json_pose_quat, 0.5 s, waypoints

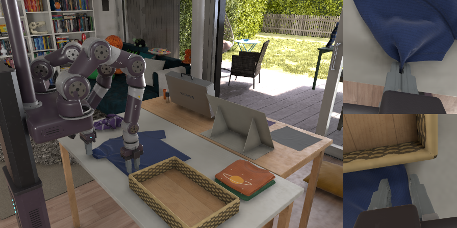R 284 -205 860, 0 1 -100, -100 -1 0, 32. L 205 124 831, -1 0 -100, 0 -100 0, 4. Base. Camera -280 -1199 1602, 58 72 -38, 78 -63 0
{"right": {"position": [0.284, -0.205, 0.860], "rotation": [0.003, -0.710, 0.704, 0.001], "gripper": 0.032}, "left": {"position": [0.205, 0.124, 0.831], "rotation": [0.000, 1.000, 0.002, -0.005], "gripper": 0.004}, "base": [0.000, 0.000, 0.000]}

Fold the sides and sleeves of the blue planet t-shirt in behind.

{"right": {"position": [0.282, -0.215, 0.823], "rotation": [0.003, -0.711, 0.703, -0.001]}, "left": {"position": [0.205, 0.125, 0.831], "rotation": [-0.001, 1.000, 0.002, -0.005], "gripper": 0.000}}
